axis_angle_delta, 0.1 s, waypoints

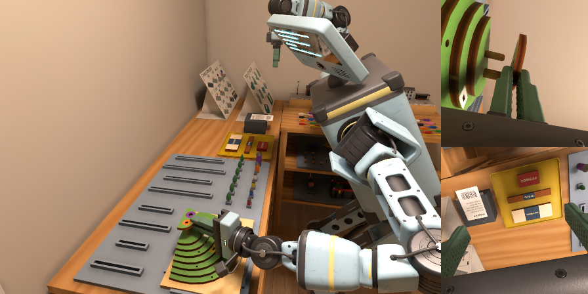R 352 -251 395, 0 0 -100, 0 100 0, 110. L 496 466 118, 94 -34 -5, 5 -2 100, 7. Base. Camera 288 1016 635, 21 -86 -46, -97 -23 -2

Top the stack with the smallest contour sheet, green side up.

right position: 0.0 0.0 0.0; rotation: -0.16 -0.89 0.42 0.1
left position: 0.0 0.0 -0.3; rotation: -0.37 0.68 0.64 0.4; gripper: 0.0
base: 0.0 0.0 0.0
